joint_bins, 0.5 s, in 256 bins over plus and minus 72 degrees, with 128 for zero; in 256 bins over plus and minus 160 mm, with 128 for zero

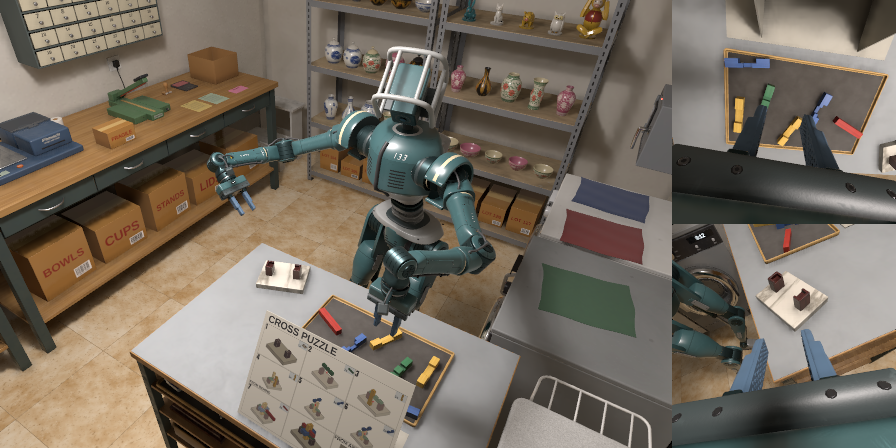R joints 46 52 -30 68 -69 100 -86, 488 -323 189, -7 79 -61, 100 9 0, 40. L joints 76 53 -52 69 -107 107 23, 541 432 261, 7 -3 -100, 21 -98 4, 40. Torso joints 467. Base. Camera 1191 954 1177, -54 -60 -59, -76 65 3

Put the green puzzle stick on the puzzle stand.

128 128 128 128 128 128 128 92 90 155 130 166 132 86 136 89 128 128 128 128
